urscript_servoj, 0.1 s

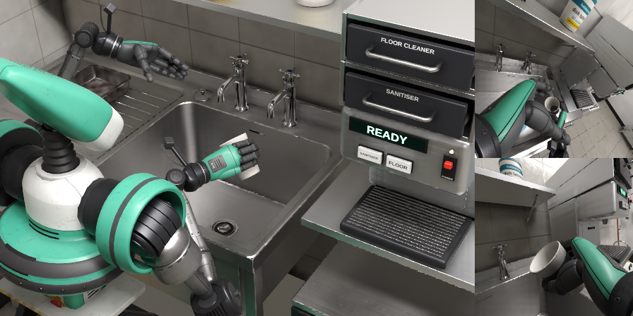R joints 20 17 -47 118 -59 -80 108, 527 -91 69, 89 7 -45, 35 -74 58, 55, tips 16 12 124, 21 83 125, 4 80 126, -12 80 121, -28 80 109. L joints 55 33 -12 113 83 -86 76, 455 69 296, -21 -89 -40, -97 14 21, 96, tips 15 12 123, 21 -106 124, 4 -106 125, -13 -107 122, -28 -104 102. Torso joints 301. Camera -730 -995 1181, 65 48 -59, 56 -83 -5
servoj([0.3481, 0.3028, -0.8151, 2.0593, -1.0258, -1.3903, 1.8851]) # right
rq_move(110) # right
set_thumb([0.016, 0.012, 0.124]) # right
set_index([0.021, 0.083, 0.125]) # right
set_middle([0.004, 0.080, 0.126]) # right
set_ring([-0.012, 0.080, 0.121]) # right
set_little([-0.028, 0.080, 0.109]) # right
servoj([0.9682, 0.5717, -0.2111, 1.9791, 1.4530, -1.4927, 1.3264]) # left
rq_move(0) # left
set_thumb([0.015, 0.012, 0.123]) # left
set_index([0.021, -0.106, 0.124]) # left
set_middle([0.004, -0.106, 0.125]) # left
set_ring([-0.013, -0.107, 0.122]) # left
set_little([-0.028, -0.104, 0.102]) # left
set_torso([0.301])

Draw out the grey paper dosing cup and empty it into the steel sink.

servoj([0.2528, 0.3808, -0.6839, 2.1346, -0.9487, -1.2979, 2.1744]) # right
rq_move(149) # right
set_thumb([0.016, 0.018, 0.123]) # right
set_index([0.021, 0.080, 0.125]) # right
set_middle([0.004, 0.076, 0.124]) # right
set_ring([-0.012, 0.079, 0.121]) # right
servoj([0.9695, 0.5716, -0.2115, 1.9794, 1.4527, -1.4931, 1.3275]) # left
